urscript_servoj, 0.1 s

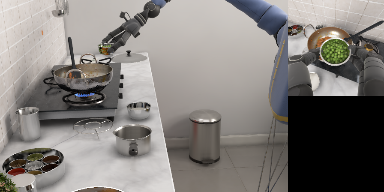R joints 126 17 -112 101 -42 -13 -124, 908 177 302, 69 42 -58, 52 -85 0, 72, tips 0 -51 177, 15 45 178, -15 42 178. Torso joints 529. Base. Camera 362 1850 658, 21 -92 -32, -98 -21 -4
servoj([2.2072, 0.2971, -1.9468, 1.7606, -0.7280, -0.2240, -2.1595])
rq_move(134)
set_thumb([0.000, -0.051, 0.177])
set_index([0.015, 0.045, 0.178])
set_middle([-0.015, 0.042, 0.178])
set_torso([0.529])
set_base([0.000, 0.000, 0.0000])

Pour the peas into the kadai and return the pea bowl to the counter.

servoj([2.1900, 0.2185, -1.9395, 1.6669, -0.7264, -0.2099, -2.1599])
rq_move(158)
set_thumb([0.000, -0.039, 0.175])
set_index([0.015, 0.034, 0.177])
set_middle([-0.015, 0.033, 0.177])
set_base([0.000, 0.000, 0.0002])
